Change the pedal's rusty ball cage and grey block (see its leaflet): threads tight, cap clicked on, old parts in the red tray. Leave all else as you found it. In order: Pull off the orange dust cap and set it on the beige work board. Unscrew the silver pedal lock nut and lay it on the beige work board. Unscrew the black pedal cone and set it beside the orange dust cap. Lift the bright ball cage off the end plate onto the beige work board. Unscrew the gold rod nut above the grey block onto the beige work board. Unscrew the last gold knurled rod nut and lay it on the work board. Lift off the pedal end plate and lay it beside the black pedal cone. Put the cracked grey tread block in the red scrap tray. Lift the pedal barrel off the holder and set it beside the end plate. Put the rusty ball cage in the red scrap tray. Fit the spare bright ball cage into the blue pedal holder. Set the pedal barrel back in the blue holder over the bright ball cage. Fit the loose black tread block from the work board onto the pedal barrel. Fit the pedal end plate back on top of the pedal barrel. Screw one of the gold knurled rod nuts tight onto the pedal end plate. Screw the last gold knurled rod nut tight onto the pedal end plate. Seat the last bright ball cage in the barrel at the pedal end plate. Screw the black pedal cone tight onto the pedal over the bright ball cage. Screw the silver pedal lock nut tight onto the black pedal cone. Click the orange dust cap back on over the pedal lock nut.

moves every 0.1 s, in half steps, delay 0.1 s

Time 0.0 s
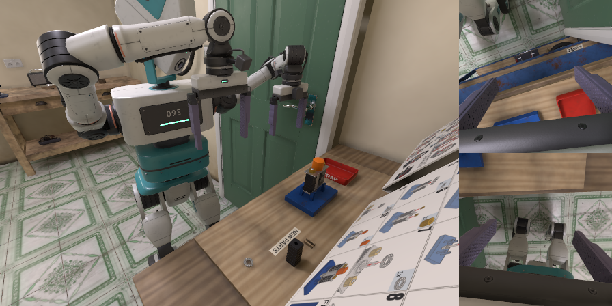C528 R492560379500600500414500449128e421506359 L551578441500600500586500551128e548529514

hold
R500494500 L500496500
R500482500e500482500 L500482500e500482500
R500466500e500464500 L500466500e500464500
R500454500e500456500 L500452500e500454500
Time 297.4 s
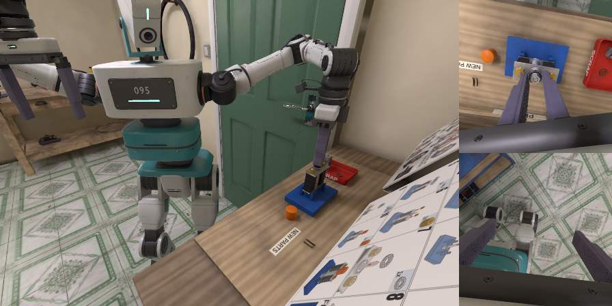C528 R387540375500600500400500504128e319495398 L562579382500600500533500594022e560506457

L500500500500438500500
L500500500500490500500
L500500500500544500500
L500500500500584500500
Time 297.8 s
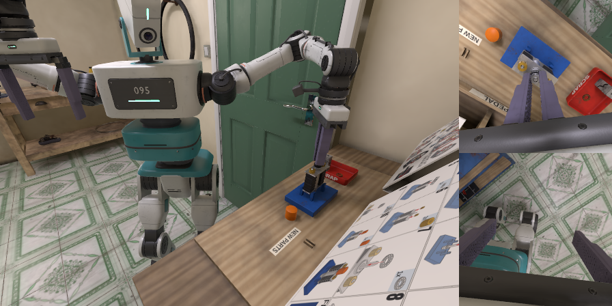C528 R387540375500600500400500504128e319495398 L562579382500600500521500598013e559505457

L500500500500602500500
L500500500500604500500
L500500500500604500500e509526502
L500500500500604500500
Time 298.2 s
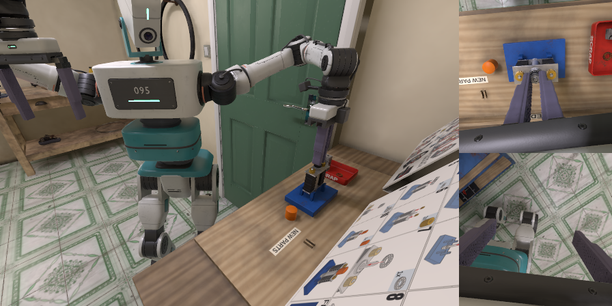C528 R387540375500600500400500504128e319495398 L562579382500600500583500555013e561510457

L500500500500604500500
L500500500500604500500
L500500500500604500500
L500500500500604500500
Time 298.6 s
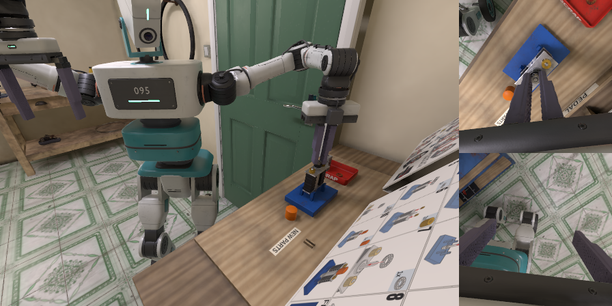C528 R387540375500600500400500504128e319495398 L562579382500600500598500480013e562514457

L500500500500604500500
L500500500500604500500
L500500500500604500500
L500500500500604500500
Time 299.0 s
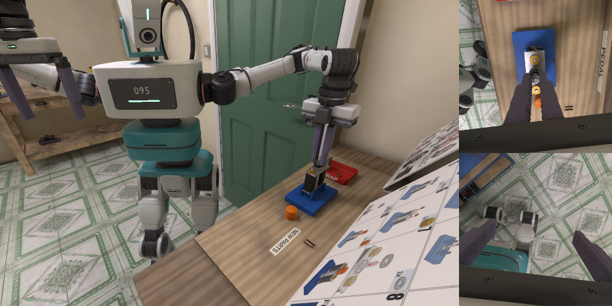C528 R387540375500600500400500504128e319495398 L562579382500600500555500417013e563516457

L500500500500604500500
L500500500500604500500e505520497
L500500500500604500500
L500500500500598500500
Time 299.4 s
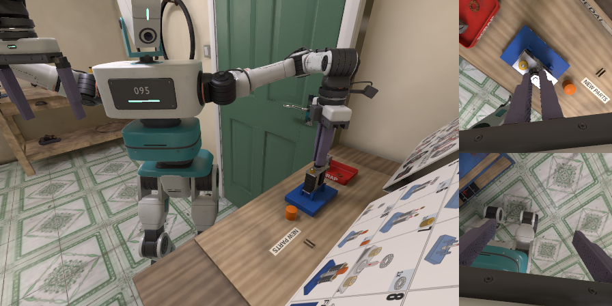C528 R387540375500600500400500504128e319495398 L562579382500600500481500402014e564520457

L499500502500564500500
hold
L500500500
L500500500500502500500
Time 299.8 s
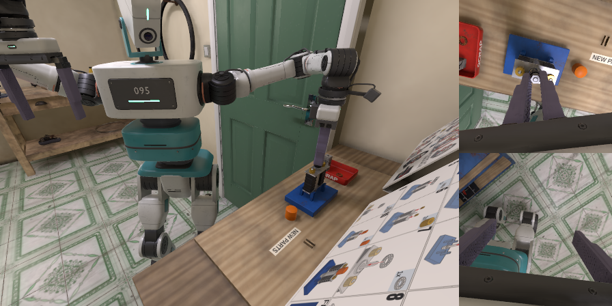C528 R387540375500600500400500504128e319495398 L562579382500600500455500411015e564520457

hold
L500500500500502500510
L500500500500502500507
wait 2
L500500500500500500500
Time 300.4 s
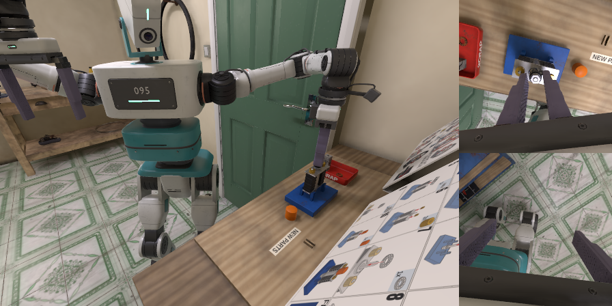C528 R387540375500600500400500504128e319495398 L562579382500600500454500411022e564520457

hold
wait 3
L497484497500494500500
L489472491500488500518
L467478471500480500500
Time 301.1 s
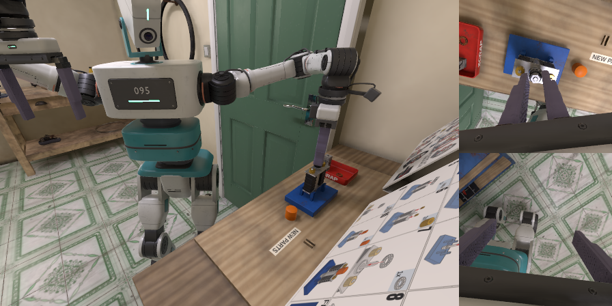C528 R387540375500600500400500504128e319495398 L561577382500600500457500410022e564520456

L446492449500474500500
L437504438500472500500
L437512441500472500500
L447530452500472500500
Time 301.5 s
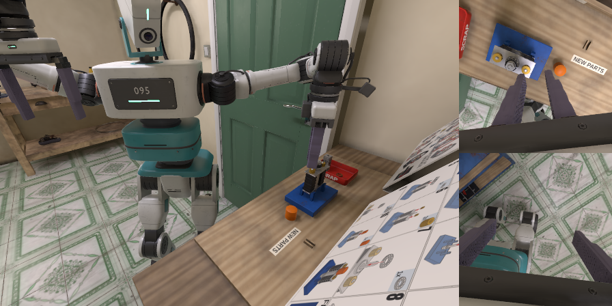C528 R387540375500600500400500504128e319495398 L550576371500600500475500403040e568526440

L457554460500472500500
L470578470499472502500
L480592481499472502500
L489584488500474500500
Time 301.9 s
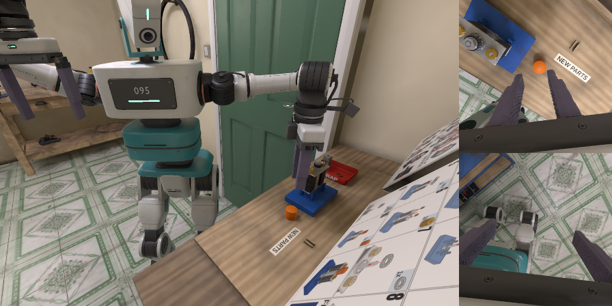C528 R387540375500600500400500504128e319495398 L542589363500600500496500400040e569530432

L494566495500476500500
L498536499
L502510501
hold
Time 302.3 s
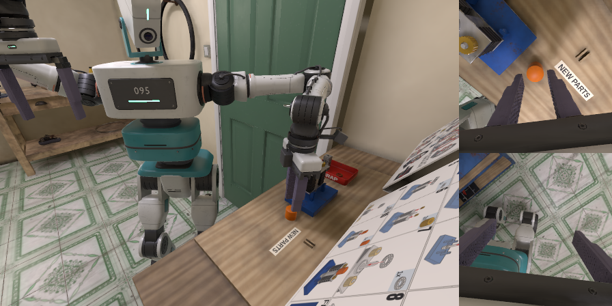C528 R387540375500600500400500504128e319495398 L540601362500600500510500400040e569531431

L500500500
L500504500500498500500
L500524500
L500544500
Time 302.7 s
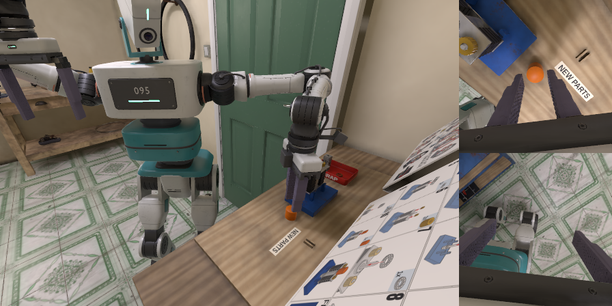C528 R387540375500600500400500504128e319495398 L540602362500600500511500401040e569531431

L500548500
L500540500
L500522500
hold
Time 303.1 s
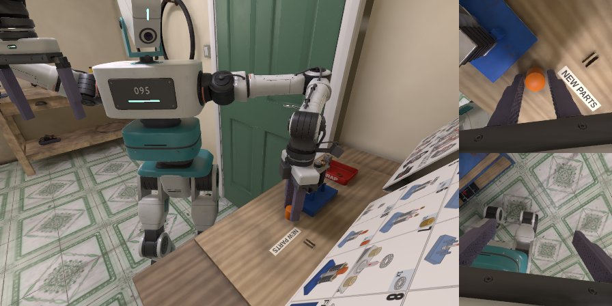C528 R387540375500600500400500504128e319495398 L540611362500600501511500401040e569532430

hold
L500500500499500502460
hold
hold
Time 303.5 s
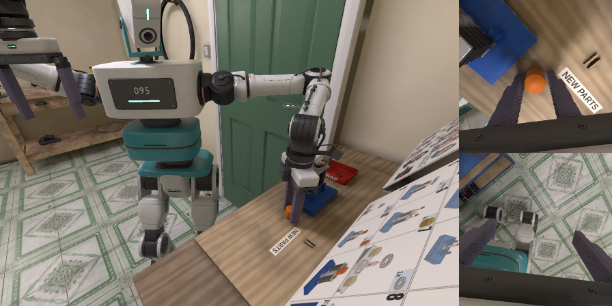C528 R387540375500600500400500504128e319495398 L540612362500600500511500401030e569531431

hold
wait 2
L500472500501496498500
L500442500500490500500
L503418503500482500500
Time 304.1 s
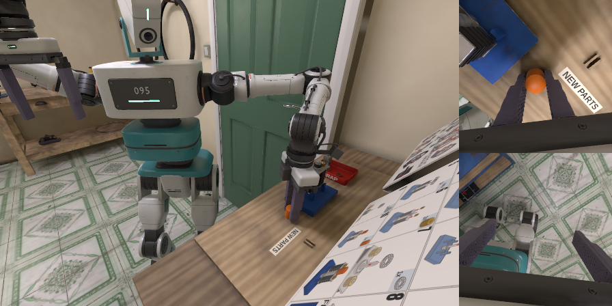C528 R387540375500600500400500504128e319495398 L540607362500600500513500401030e569531432

L505404507500476500500
L510398510500476500500
L516400515500476500500
L522414520502474501500
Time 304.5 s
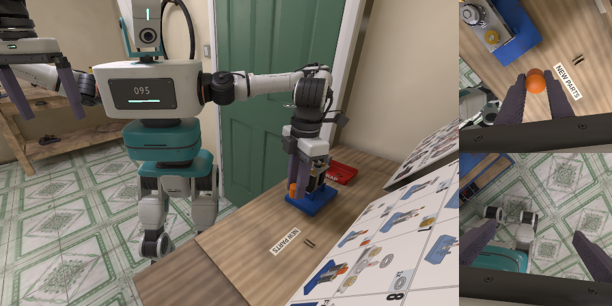C528 R387540375500600500400500504128e319495398 L542586364500600499530499404030e569528435

L530430527502474501500e499494517
L538452533501474498500e498488534
L544472541501476498500e494478552
L557488554502476501500e487470570
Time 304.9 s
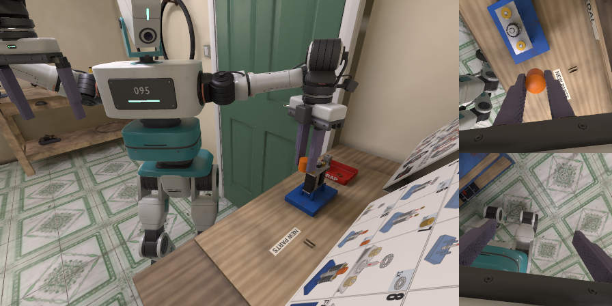C528 R387540375500600500400500504128e319495398 L549573370500600499548499412030e568525442

L565498560500476500500
L551508549500476500500
L532514531501478498500
L516510513
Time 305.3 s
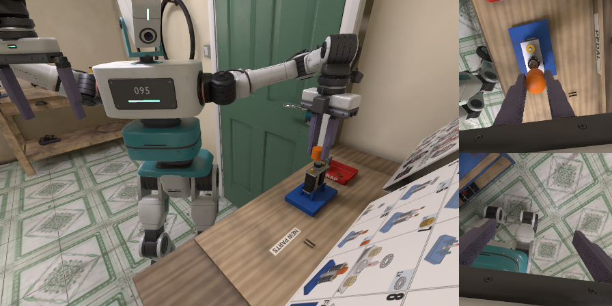C528 R387540375500600500400500504128e319495398 L561573381499600500563500422030e564519456

hold
L500500500500500500500
hold
L500502500
L501510498
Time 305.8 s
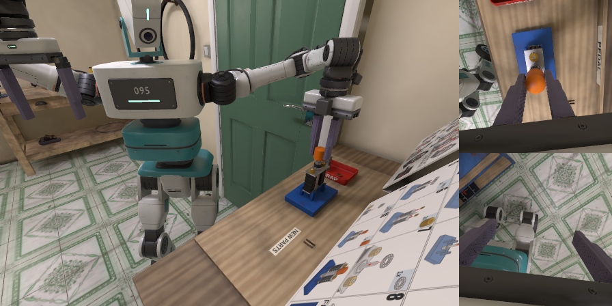C528 R387540375500600500400500504128e319495398 L562574382500600500565500424030e564519456

L503518500
L502526501
L500530500
L500526500
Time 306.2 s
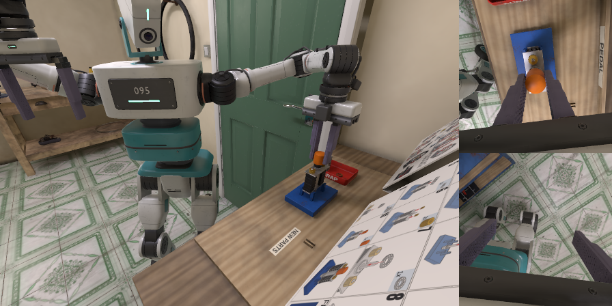C528 R387540375500600500400500504128e319495398 L562579382500600500565500424030e564519457

L500518500
L500510500
hold
L500500500500498500500
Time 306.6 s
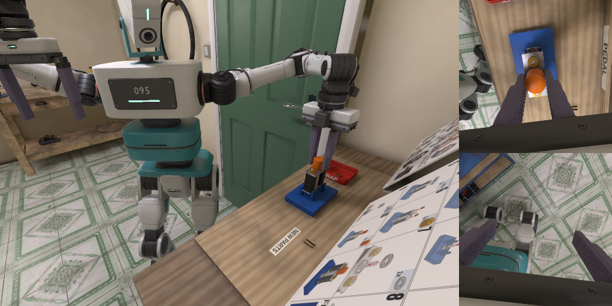C528 R387540375500600500400500504128e319495398 L562582382500600500565500424030e564519457

hold
hold
L500506500
L500512500
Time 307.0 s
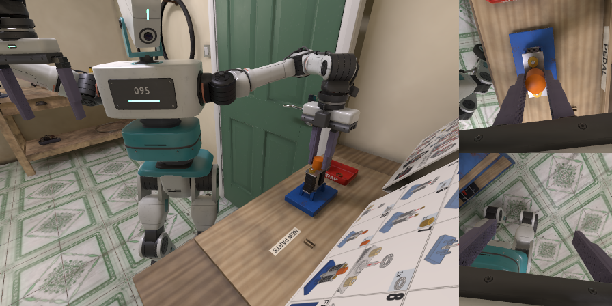C528 R387540375500600500400500504128e319495398 L562583382500600500566500425030e564519457

L500514500
L500518500
L502524501
L502528501
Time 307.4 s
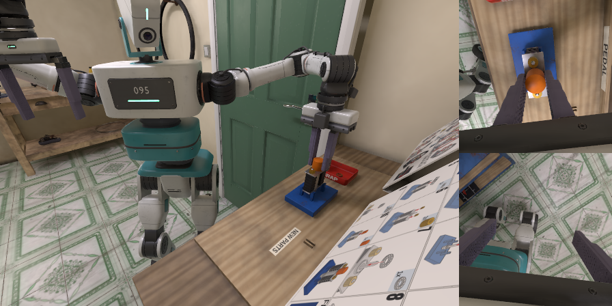C528 R386540375501600500400501504128e319495398 L562583382500600499566499425030e564519458

hold
hold
L500520500
L500512500
L502504501
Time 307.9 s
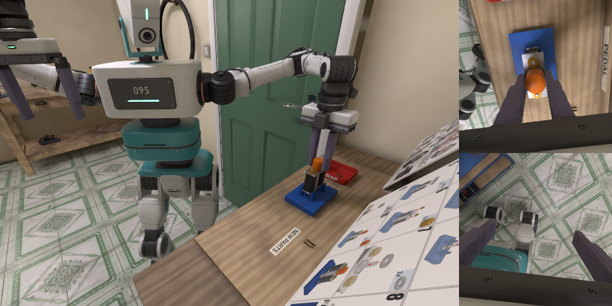C528 R387540375500600500400500504128e319495398 L562583382500600499566499425030e564519457

L502498501
L500496500
L500496500
hold
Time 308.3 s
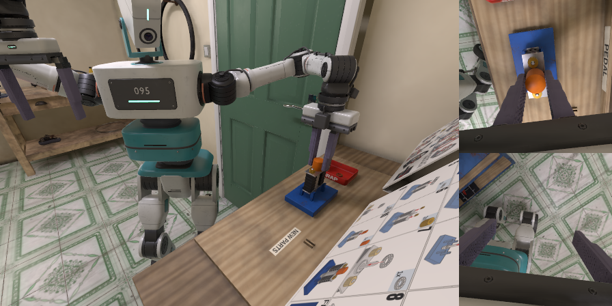C528 R387540375500600500400500504128e319495398 L562583382500600500566500425030e564519457

hold
L500500500
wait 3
L500498500500500500510
hold
L500496500
hold
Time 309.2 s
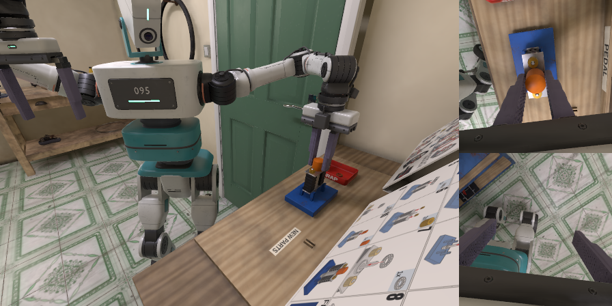C528 R387540375500600500400500504128e319495398 L562583382500600500566500425032e564519457

hold
hold
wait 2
L500472500
L499444502
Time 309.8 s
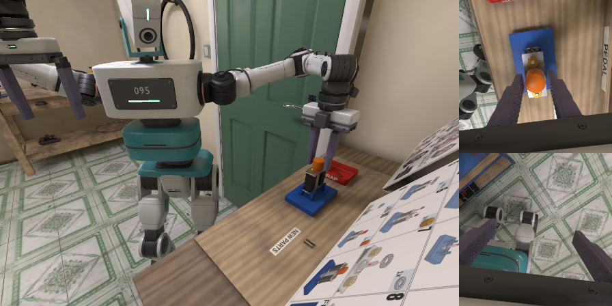C528 R387540375500600500400500504128e319495398 L562582382500600500566500425040e564519457

L494426508
L485422519500500500530e491476508
L469436534e476452530
L457458550e468456549
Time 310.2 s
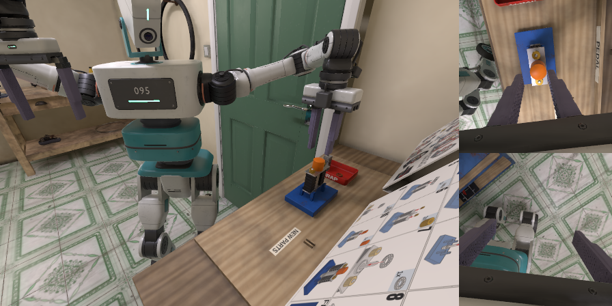C528 R387540375500600500400500504128e319495398 L560566385500600500566500425040e561513460

L453478552
L461494545
L477502525
hold
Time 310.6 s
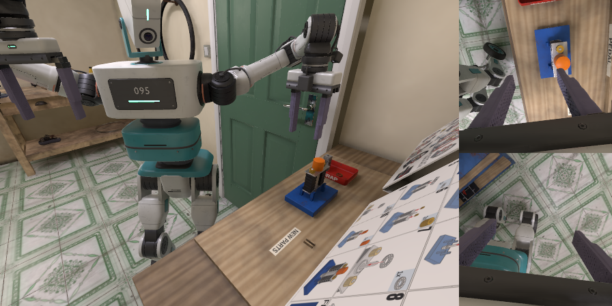C528 R387540375500600500400500504128e319495398 L551562395501600499566499425070e556511469

hold
hold
hold
hold
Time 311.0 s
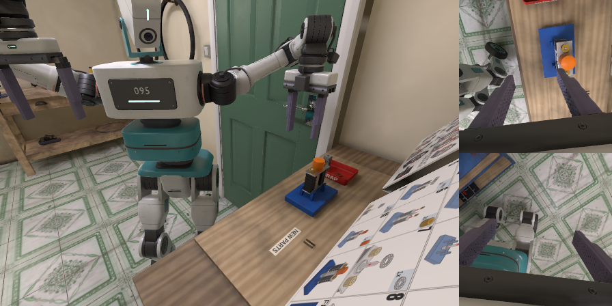C528 R387540375500600500400500504128e319495398 L551562395500600500566500425070e556511469

hold
hold
hold
hold
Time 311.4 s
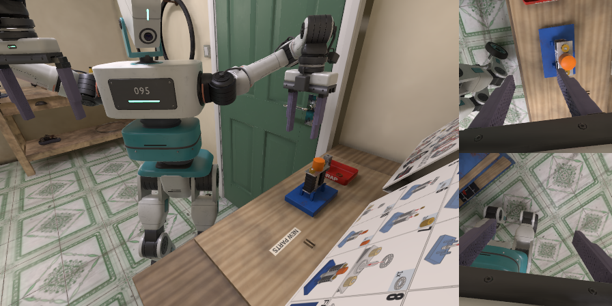C528 R387540375500600500400500504128e319495398 L551562395500600500566500425070e556511469

hold
hold
hold
hold
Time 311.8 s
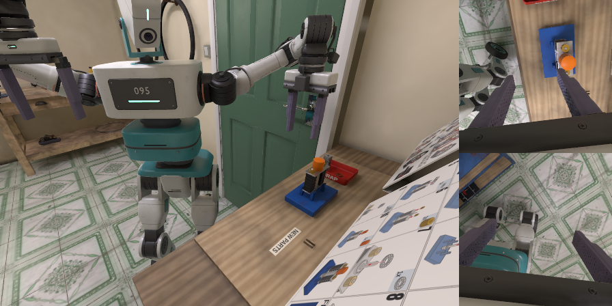C528 R387540375500600500400500504128e319495398 L551562395500600500566500425070e556511469

done
